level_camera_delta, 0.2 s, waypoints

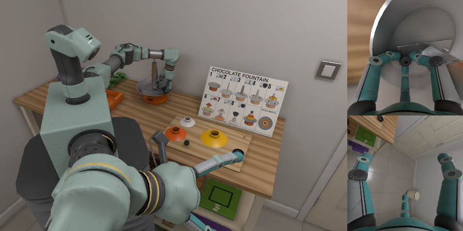R 73 373 269, 69 57 44, 70 -36 -62, 142, tips 0 -82 147, 71 41 147, -71 41 147. L -57 728 1283, -23 97 10, -97 -22 -7, 22, tips 0 20 147, 17 -10 146, -15 -9 145. Camera 820, 0 59 81, 100 0 0

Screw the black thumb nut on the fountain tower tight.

R500500500 L499499500511452496504t500503500i502498500m497499500
